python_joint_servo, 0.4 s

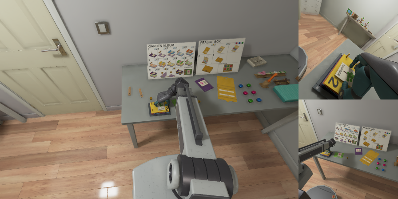R joints 12 72 63 37 -85 -109, 533 7 34, -4 2 -100, 0 100 2, 26, tips 17 18 107, 15 85 113, 7 32 70, -8 28 64, -18 31 56. Torso joints 675. Base. Camera 25 162 864, 57 -7 -82, -12 -99 0
arm.servo_j([0.210, 1.263, 0.063, 0.644, -1.483, -1.898])
arm.gripper.move(0.026)
arm.move_thumb(0.017, 0.018, 0.107)
arm.move_index(0.015, 0.085, 0.113)
arm.move_middle(0.007, 0.032, 0.070)
arm.move_ring(-0.008, 0.028, 0.064)
arm.move_little(-0.018, 0.031, 0.056)
torso.move(0.675)
base.move(0.000, 0.000, 0.000)

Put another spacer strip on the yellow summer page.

arm.servo_j([0.167, 1.327, 0.066, 0.638, -1.509, -1.822])
arm.gripper.move(0.022)
arm.move_thumb(0.017, 0.023, 0.105)
arm.move_middle(0.007, 0.036, 0.087)
arm.move_ring(-0.009, 0.031, 0.078)
arm.move_little(-0.018, 0.033, 0.071)
